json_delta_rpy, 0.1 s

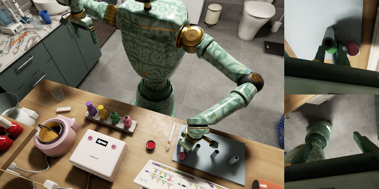R 289 -281 284, 0 0 -100, 0 -100 0, 110. L 450 430 29, 0 0 -100, 98 -21 0, 27. Base. Camera 792 431 805, -50 -36 -79, -54 84 -4

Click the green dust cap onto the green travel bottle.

{"left": {"position": {"x": -0.6, "y": -0.2, "z": 8.5}, "grip": 0.00}}
